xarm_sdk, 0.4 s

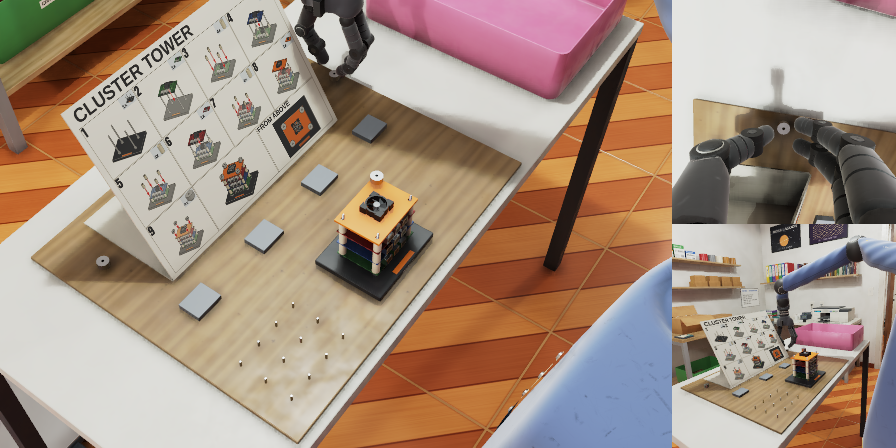R 907 -218 57, -4 -1 -100, -89 -44 5, 25, tips 0 -24 177, 15 22 178, -15 23 178. Camera -79 463 1088, 51 -35 -78, -57 -82 0
arm.set_servo_cartesian([907.3, -217.9, 56.6, 177.4, 0.4, -63.6])
arm.set_gripper_position(137)
arm.move_thumb(0.0, -24.4, 176.7)
arm.move_index(15.2, 22.5, 177.9)
arm.move_middle(-15.2, 22.9, 177.6)

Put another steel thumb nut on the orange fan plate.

arm.set_servo_cartesian([908.3, -216.8, 35.1, 177.3, 0.3, -63.6])
arm.move_thumb(0.0, -25.2, 176.6)
arm.move_index(15.2, 22.4, 177.9)
arm.move_middle(-15.2, 23.6, 177.8)
